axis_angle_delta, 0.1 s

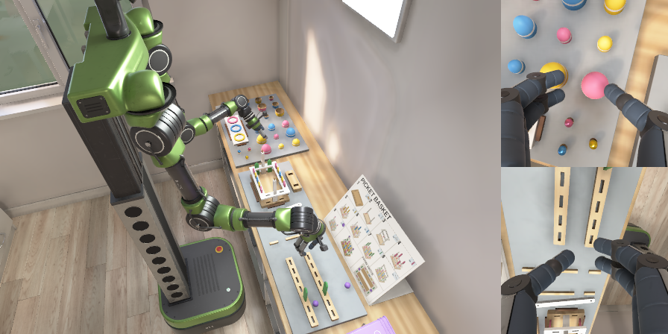R 480 -390 957, -13 2 -99, -96 -25 12, 21, tips 0 -20 145, 12 19 147, -12 19 147. L 530 366 904, 45 18 -87, 16 -98 -12, 43, tips 0 31 145, 12 -30 146, -12 -29 146. Base. Camera 178 -983 2070, 13 69 -71, 96 -26 -7

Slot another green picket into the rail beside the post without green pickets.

right position: 2.4 -7.6 -2.2; rotation: 0.00 0.01 -1.00 9.0; gripper: 2.1; thumb: 0.0 0.0 0.0; index: 0.0 0.0 0.0; middle: 0.0 0.0 0.0
left gripper: 4.4; thumb: 0.0 0.0 0.0; index: 0.0 0.0 0.0; middle: 0.0 0.0 0.0
base: 0.0 0.0 0.0
